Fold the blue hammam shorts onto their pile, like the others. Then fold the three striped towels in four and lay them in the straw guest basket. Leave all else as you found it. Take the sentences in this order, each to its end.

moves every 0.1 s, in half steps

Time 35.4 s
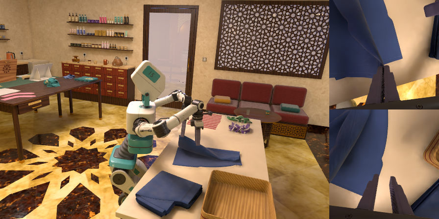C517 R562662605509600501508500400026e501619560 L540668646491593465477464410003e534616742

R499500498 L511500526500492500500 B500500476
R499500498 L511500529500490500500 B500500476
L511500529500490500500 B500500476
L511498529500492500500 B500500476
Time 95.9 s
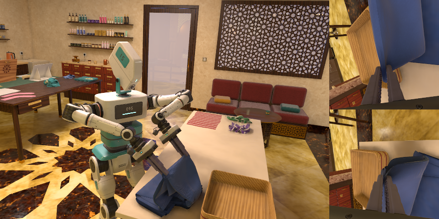C517 R510654500571567479441573535007e391591529 L538654548563568463441573535012e539590632

R492506503 L493508505
R497502502
L500500503
hold
hold
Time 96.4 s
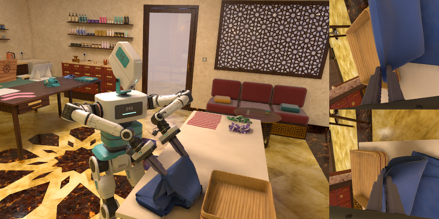C517 R510655500571567479441573535007e390591529 L538655548563568463441573534012e539590632

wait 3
R496502501 L497502502
R492506503499500498500 L493504505
R486508508 L484510509500500497500
R478514511499500498500 L479514512499500496500
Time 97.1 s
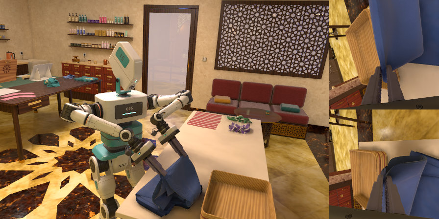C517 R508656501571567479442573534007e389590529 L536656549563568463441573534012e539591631

R472520515498500497500 L473518517498500497500
R468522517498500497500e462516495 L467522519498500497500
R465524520498500497500 L465526520
R464528518498500497500 L467528519499498496500
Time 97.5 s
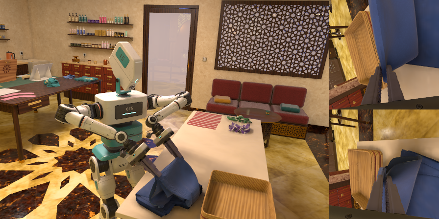C517 R501661505573565478443575533007e381593529 L529661553565566461443575533012e537592628

R467530519498500497500 L468528520498498497500
R468530517498500497500 L468530520498500497500e486508480
R468528517498500497500 L468530517498500497500
R468530517498500497500 L468532517499500496500
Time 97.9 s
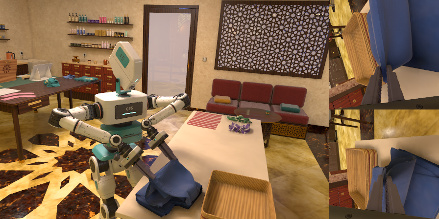C517 R494667509575562477445577532007e373599528 L522667557567563461445577531012e534595624

R470534516497500495500 L468532517499500496500
R470534516498500494500 L471532518497500495500
R469532515498500494500 L471534518497500495500
R472532515 L471534518499500496500
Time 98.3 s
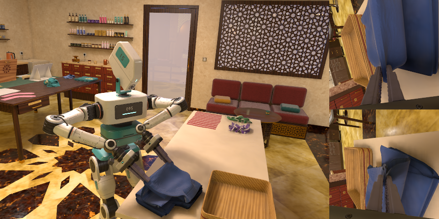C517 R488675513577559476448580530007e365609528 L516675561569560459448580530012e530600618

R472536515498500497500 L473536517499498496500
R473536514498500497500 L474536516498498497500
R475536513498500497500 L476536515498500497500
R475536513498500497500e470550514 L476536515
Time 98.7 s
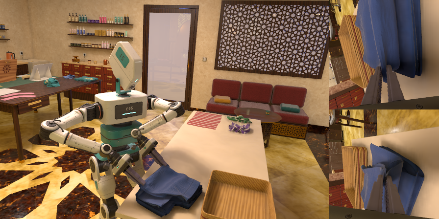C517 R483681516578557475450581529007e359617530 L511681564570558459450582529012e525607613

R478532511498502497500e472550515 L479534512499500498500e476520483
R483526507e478538513 L484528509e479518488
R489518505499500498500e487524509 L489518505500500497500
R494512502e490518507 L495512503
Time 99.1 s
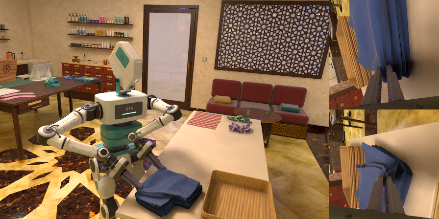C517 R478688519579555474451583528007e354625533 L506688567572556458452583528012e520611610

R497506500e495510503 L497506502500500500500
Re500502500
L501500502
hold
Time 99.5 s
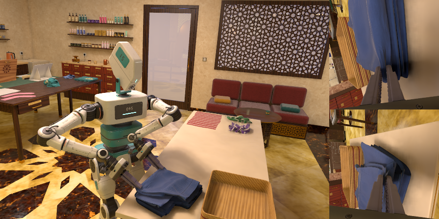C517 R478689519579555474452583528007e354626533 L506689567571556458452583528012e520612610

hold
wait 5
R499500498500502500523 L500500500500500500518
hold
hold
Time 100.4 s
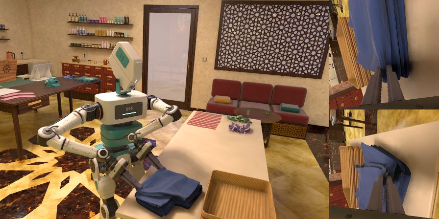C517 R478689519579555474452583528007e354626533 L506689567571556458452583528016e520612610

hold
R500500500
hold
R501500502 L500500500
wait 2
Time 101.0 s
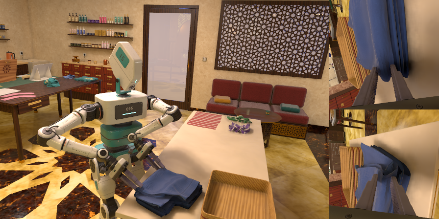C517 R478689519579555474452583528030e354627533 L506689567571556458452583528030e520612610

hold
R498500501 L498500501
R495498503501498502500 L495500503501500502500
R489496508502500503500 L487498506502500503500e492490496
R483494510502500503500e483498507 L483494510502500503500e490482493
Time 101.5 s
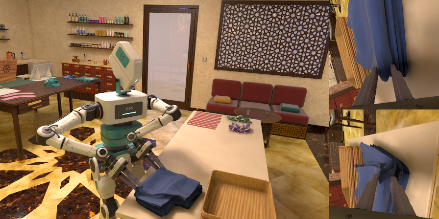C517 R476688520578557474451582529030e353625533 L504688568571557458451582529030e520611610

R476492512503500505500 L479490512503500505500e483476493
R475488513503500508500 L475486513505500507500e490478497
R476480515505500511500 L473480514505500511500e493468500
R476478515509500516500 L473476517509500516500e500456507
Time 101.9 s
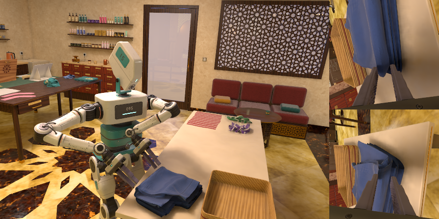C517 R471685523574563477445577532030e349622535 L499685571567563461445577532030e518606609

R476470512510500517500 L473470514510500517500e516456516
R478466513509498520500 L478466513511498519500e525468522
R480464514505492521500 L487464509507492520500
R483464514499486520500 L495464506502484520500
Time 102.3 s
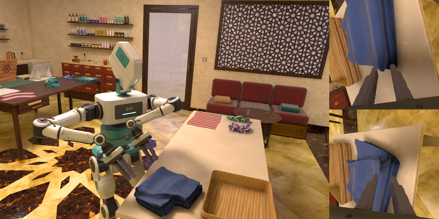C517 R466677526565574482433567533030e348615535 L495677574558575467433566534030e522598613

R482466513494480519500 L499466506497478520500e521472522
R482466513492476520500 L503466508494474519500e513460522
R482466513491474519500 L505466511494472519500e517468525
R484466512489474520500 L506466513495472521500
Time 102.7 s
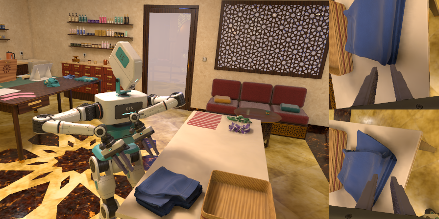C517 R462670529557582488420558516030e349610535 L495670576552582475419556517030e526592618

R484468512489474520500 L510466515495472521500
R484466512489474520500 L513466515494472519500
R484468512489474520500 L514466517494472519500
R483466510489474520500 L518466519494472519500
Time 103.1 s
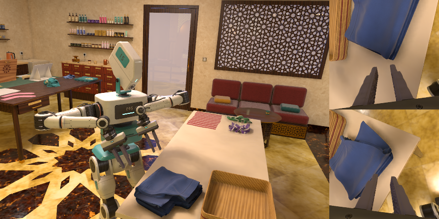C517 R459663531547588492412547497030e352606534 L497663579544588481411545499030e534590625

R484466509489474520500 L522468521494472519500
R485468510489474520500 L524468520494472519500
R485468510489474520500 L527468520494472519500
R486468508489474520500 L532468521495472521500
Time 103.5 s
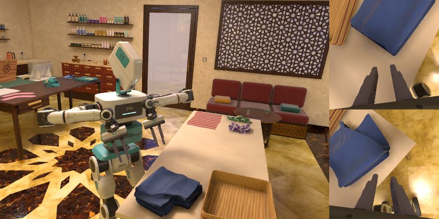C517 R455655533534594492409531473030e357601532 L504655584532593485407528475030e542589636

R486468508489474520500 L536468523495472521500
R486468508489474520500 L541468523494472519500
R489468508489474520500e529466499 L542468522495472518500
R490468507489476520500 L545468522495472518500
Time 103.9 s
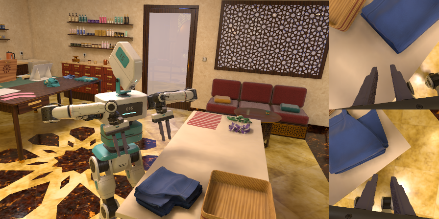C517 R452648535521597490413515454030e363594531 L512648589521597487412513455030e550590650

R489472505490478517500 L545472519494474516500
R491476504493480515500 L543476516496478515500e516504554
R493482505494484512500 L535482512496484512500e511504544
R497486502494488509500e515476504 L529486509497488510500e506504533
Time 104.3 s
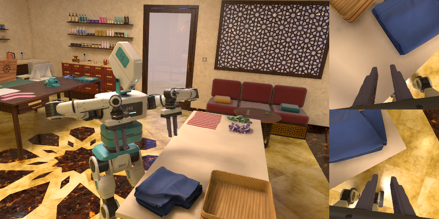C517 R450643536513598487419503441030e369589532 L521643592512598486418502442030e554592662

R497490502496492505500 L519490506499492506500
R498494501498496504500 L512494504500494503500
hold
hold
